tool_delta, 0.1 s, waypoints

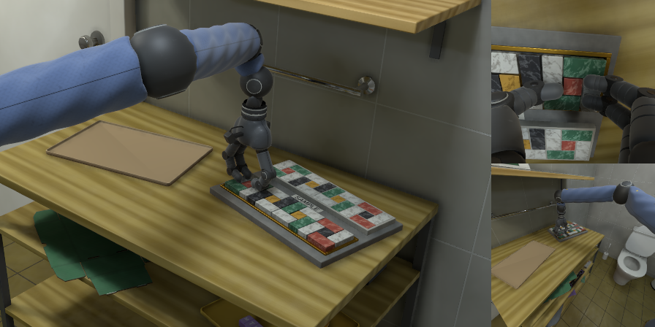R 45 757 1426, -1 100 0, -63 -1 78, 26, tips 0 -25 159, 15 23 161, -15 24 161. Base. Camera 793, 2 44 90, 100 -5 0

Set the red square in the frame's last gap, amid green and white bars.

R501500492500500500503t500497499i500503499m500503499 B500500500
